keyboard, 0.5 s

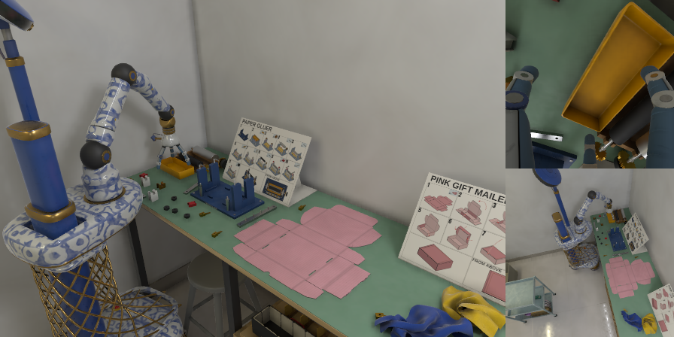R -435 846 1918, -1 100 -1, 74 1 67, 142, tips 0 -82 147, 71 41 147, -71 41 147. Base. Camera 915, -2 43 90, 100 6 0

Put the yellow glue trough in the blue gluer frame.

> d7 f10 w39
